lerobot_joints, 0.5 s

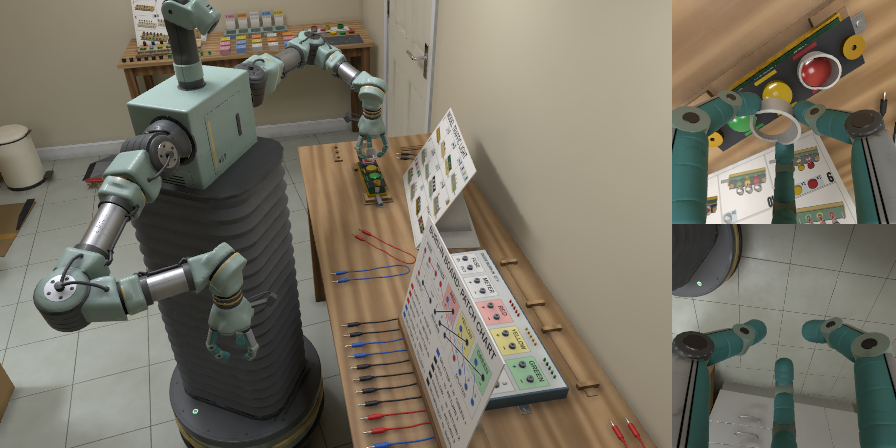R joints 15 74 -30 131 106 -111 157, 302 -383 108, -2 -2 -100, 29 -96 2, 35, tips 0 -25 147, 22 13 147, -22 13 147. L joints 71 91 -90 115 -133 96 116, 296 533 128, -8 14 -99, -47 87 17, 36, tips 0 17 146, 26 -15 146, -26 -14 146. Torso joints 433. Base. Camera 838 -1031 1016, -33 74 -58, 93 37 -4
{"right_j1.pos": 15.5, "right_j2.pos": 74.4, "right_j3.pos": -29.9, "right_j4.pos": 131.3, "right_j5.pos": 105.7, "right_j6.pos": -111.3, "right_j7.pos": 156.9, "right_grip.pos": 25, "right_thumb_x.pos": 0.0, "right_thumb_y.pos": -25.4, "right_thumb_z.pos": 147.0, "right_index_x.pos": 21.8, "right_index_y.pos": 13.4, "right_index_z.pos": 146.8, "right_middle_x.pos": -22.3, "right_middle_y.pos": 13.1, "right_middle_z.pos": 146.9, "left_j1.pos": 71.2, "left_j2.pos": 91.0, "left_j3.pos": -90.3, "left_j4.pos": 114.8, "left_j5.pos": -132.8, "left_j6.pos": 96.3, "left_j7.pos": 115.6, "left_grip.pos": 25, "left_thumb_x.pos": 0.0, "left_thumb_y.pos": 17.4, "left_thumb_z.pos": 145.8, "left_index_x.pos": 26.3, "left_index_y.pos": -14.7, "left_index_z.pos": 146.3, "left_middle_x.pos": -26.0, "left_middle_y.pos": -14.4, "left_middle_z.pos": 146.5, "t1.pos": 432.6, "forward.pos": 0.0, "left.pos": 0.0, "turn_left.pos": 0.0}

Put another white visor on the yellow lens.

{"right_j1.pos": 15.5, "right_j2.pos": 74.4, "right_j3.pos": -29.9, "right_j4.pos": 131.3, "right_j5.pos": 105.7, "right_j6.pos": -111.4, "right_j7.pos": 156.9, "right_grip.pos": 25, "right_thumb_x.pos": 0.0, "right_thumb_y.pos": -25.4, "right_thumb_z.pos": 147.0, "right_index_x.pos": 22.0, "right_index_y.pos": 13.3, "right_index_z.pos": 147.0, "right_middle_x.pos": -22.3, "right_middle_y.pos": 13.2, "right_middle_z.pos": 147.0, "left_j1.pos": 70.1, "left_j2.pos": 91.4, "left_j3.pos": -91.1, "left_j4.pos": 113.3, "left_j5.pos": -132.2, "left_j6.pos": 93.6, "left_j7.pos": 116.9, "left_grip.pos": 15, "left_thumb_x.pos": 0.0, "left_thumb_y.pos": 13.1, "left_thumb_z.pos": 143.9, "left_index_x.pos": 17.5, "left_index_y.pos": -11.3, "left_index_z.pos": 143.4, "left_middle_x.pos": -17.0, "left_middle_y.pos": -11.4, "left_middle_z.pos": 143.5, "t1.pos": 432.6, "forward.pos": -0.1, "left.pos": 0.0, "turn_left.pos": 0.0}
